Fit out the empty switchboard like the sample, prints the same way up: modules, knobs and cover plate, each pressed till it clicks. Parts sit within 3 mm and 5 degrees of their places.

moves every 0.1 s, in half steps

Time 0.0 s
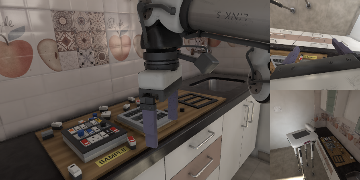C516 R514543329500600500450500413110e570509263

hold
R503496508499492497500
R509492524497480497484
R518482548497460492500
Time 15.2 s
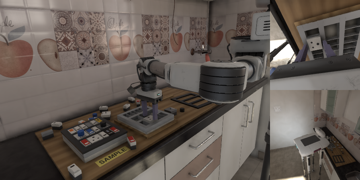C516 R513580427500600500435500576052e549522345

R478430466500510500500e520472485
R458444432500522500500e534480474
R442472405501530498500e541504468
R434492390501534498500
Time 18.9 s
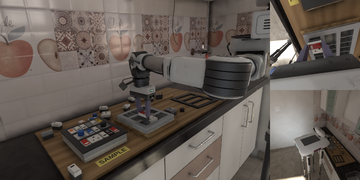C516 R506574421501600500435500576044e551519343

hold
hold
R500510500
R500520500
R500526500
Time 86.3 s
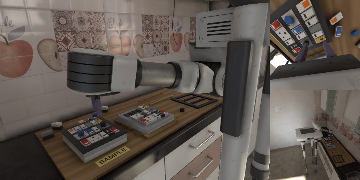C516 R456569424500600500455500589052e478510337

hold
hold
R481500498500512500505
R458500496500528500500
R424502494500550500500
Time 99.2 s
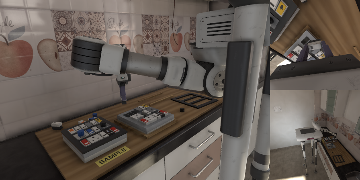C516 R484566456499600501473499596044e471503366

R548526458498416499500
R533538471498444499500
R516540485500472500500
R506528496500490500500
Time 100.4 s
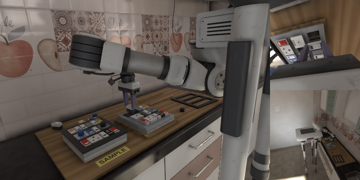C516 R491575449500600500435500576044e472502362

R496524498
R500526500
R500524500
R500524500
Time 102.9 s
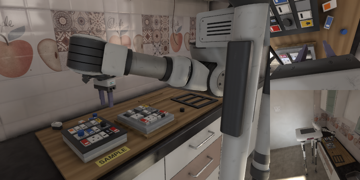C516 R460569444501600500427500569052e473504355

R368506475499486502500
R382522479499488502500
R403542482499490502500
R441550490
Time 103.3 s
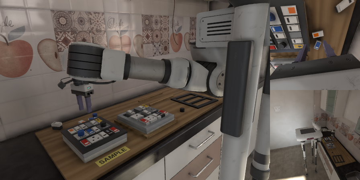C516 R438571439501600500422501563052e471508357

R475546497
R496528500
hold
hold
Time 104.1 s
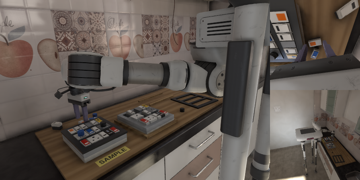C516 R433582439500600500422500562052e470513358

R502536501500502500478
R500522500
R500508500
hold
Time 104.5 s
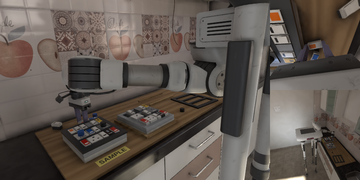C516 R433587439500600500422500563044e470515358

R500498500
R500482500
R500460500
R500428500
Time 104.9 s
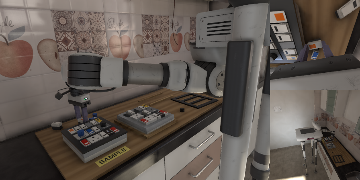C516 R433581439500600500422500563044e470513358

R504406502500508500500
R521412503500538500500e508470493
R538438504501570498500e507486485
R548470505501588498500
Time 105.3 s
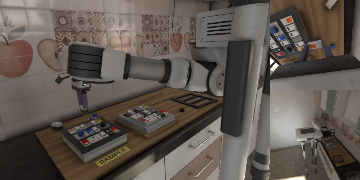C516 R438566440500600500447500585044e472507356

R552490506500592500500
R554500507500594500500
R554500507501594498500
R552500506501594498500
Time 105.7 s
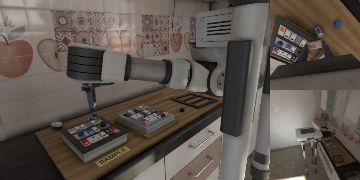C516 R448565441500600500502500600044e472508354

R552500506501594498500
R552500506500594500500
R552500506500594500500
R552500506501594498500
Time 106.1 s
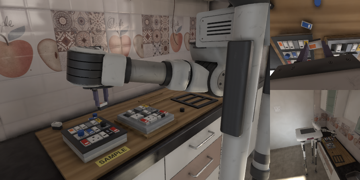C516 R460565442499600500570500572044e472510353

R551500508501594498500
R552500506501594498500e496520505
R554500507500594500500e495520506
R552500506500594500500e495518511
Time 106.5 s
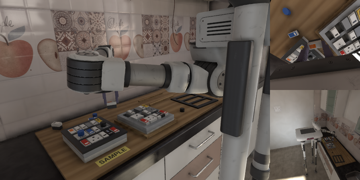C516 R471565443500600500599500513044e471513353

R552500506500594500500
R552500506499594497500
R552502506499592497500
R549514507500588500500
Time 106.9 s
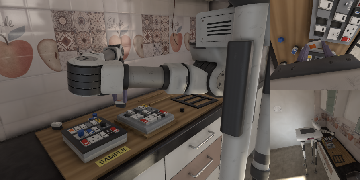C516 R481566445500600500586500449044e470516355

R544528505500578500500
R530538503501552498500
R514540502501524498500
R504526502
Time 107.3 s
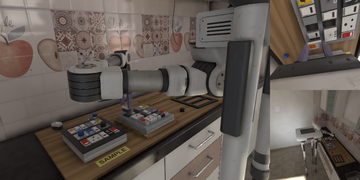C516 R486573445500600500566500425044e469521357

R500510500500502500500
hold
hold
R498512499
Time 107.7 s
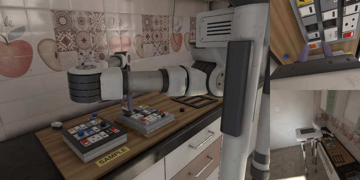C516 R486574445500600500566500424044e469521357

R499526497
R499532497500502500500
R498530499
R500528500
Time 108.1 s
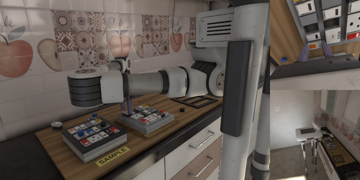C516 R486580445500600500565500424044e469524356

R503530499
R502532501
R502532501
R502526501
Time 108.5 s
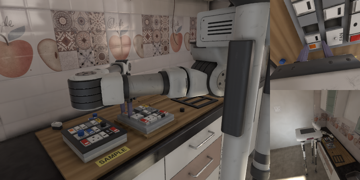C516 R486582445500600501565501424044e469526356

hold
hold
R500512500
R500502500498500499510
R500500500498500499508e497504503
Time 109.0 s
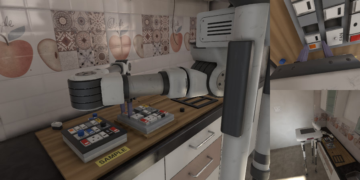C516 R486582445500600501565501424044e469526356

hold
hold
R500496500
R500482500
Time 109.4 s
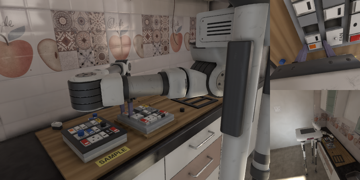C516 R486582445500600500565500424052e469526356

R496462500500496500505
R473440501500480500500
R446432502500460500500
R412450506498434499500
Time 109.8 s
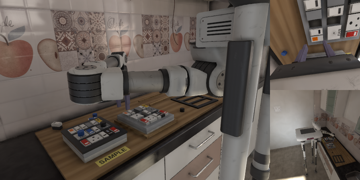C516 R481572445500600500575500434052e470520356

R387478506498416499500
R375498509500408500500
R376506507499406502500
R385522507499414502500
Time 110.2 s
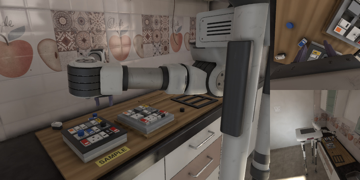C516 R457569447501600500599499490057e469517358

R403542506499428502500
R439552503499454502500
R475548502
R496530500501496503500
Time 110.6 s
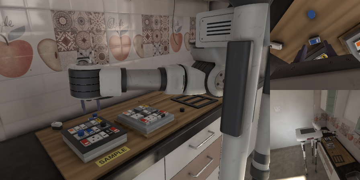C516 R443577448501600500597499525057e468521361

hold
hold
hold
R500516500500492500500e499514502
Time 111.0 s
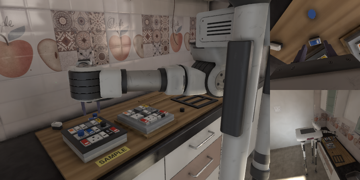C516 R443579447500600500597500525057e468521361

R501532498500484500500e500522496
R501540498e500522496
R501534498500494500473e498518499
R500524500
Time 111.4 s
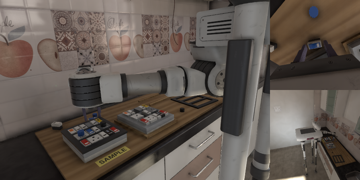C516 R443586447500600500594500533057e468526361

R499510502500500500500
R500502500
hold
hold
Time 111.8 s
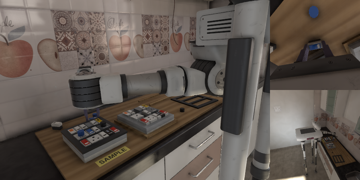C516 R443587447500600500595500532044e468526361

R500496500
R500482500
R500462500
R500432500
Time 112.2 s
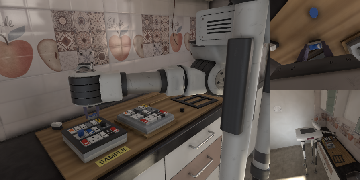C516 R443582447500600500595500532044e468525361

R507410499500504500500
R543412498500524500500
R585434493500548500500
R615464489500564500500
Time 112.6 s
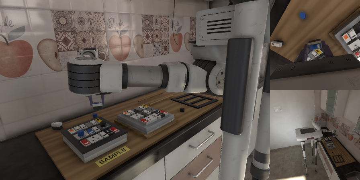C516 R455566446499600500599501511044e469516358

R627486488499568497500
R630498489499570497500
R632500490499572497500
R633500488501574498500
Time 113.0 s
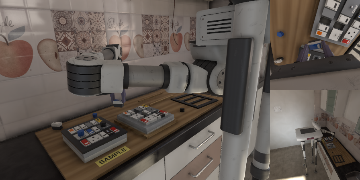C516 R481565444499600500592500462044e470515355

R631504488501572498500e497516512
R620518489501566498500
R603534492499556497500
R566540495499536497500
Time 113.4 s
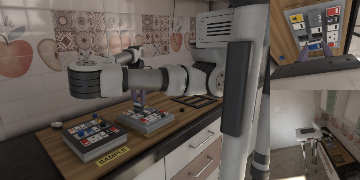C516 R504569442500600500568500427044e469519358

R531540499500516500500
R509524500
hold
R500500500
hold
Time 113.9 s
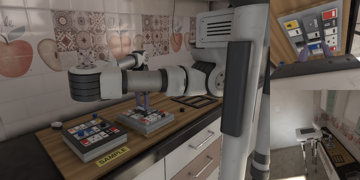C516 R506574441500600500565500424044e469521360

R500502500
R500510500
R502520501
R501526503
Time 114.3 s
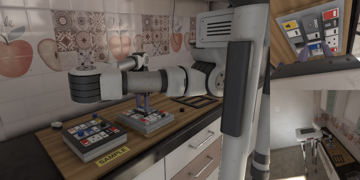C516 R506576441500600500565500424044e469522360

R500526500
R500524500
R500524500
R500524500
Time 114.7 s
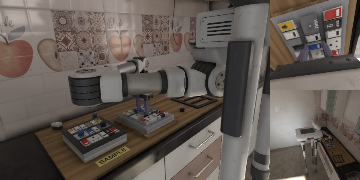C516 R506581442500600500565500424044e469524360

R500526500
R502526501
R502530501
R502524501
